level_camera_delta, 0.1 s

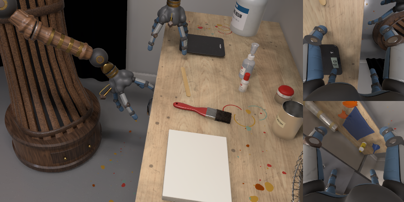R 12 984 1082, 65 76 -8, 12 0 99, 195, tips 0 -110 179, 109 0 179, 0 109 179, -109 0 179. L 139 761 1267, 0 100 0, -79 0 -62, 195, tips 0 110 179, 110 0 179, 0 -110 179, -110 0 179. Camera 962, 5 67 74, 100 -8 0

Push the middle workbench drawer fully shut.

R526498498500500501500t500500500i500500500m500500500r494500498 L501500500500500500500
